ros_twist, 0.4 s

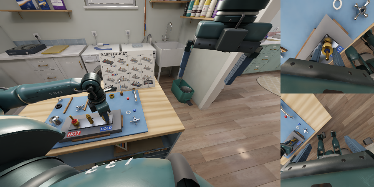R 387 -66 358, 0 0 -100, 0 -100 0, 110. L 324 295 85, 0 0 -100, -56 -83 0, 35. Base. Camera 109 28 493, 71 25 -66, 33 -94 0

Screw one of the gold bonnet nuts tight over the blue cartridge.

right_twist: {linear: {x: 0.000, y: 0.000, z: 0.000}, angular: {x: 0.00, y: 0.00, z: 0.00}}
right_gripper: {position: 0.110}
left_twist: {linear: {x: 0.001, y: 0.001, z: 0.000}, angular: {x: 0.00, y: 0.00, z: -0.01}}
left_gripper: {position: 0.050}
cmd_vel: {linear: {x: 0.000, y: 0.000}, angular: {z: 0.000}}
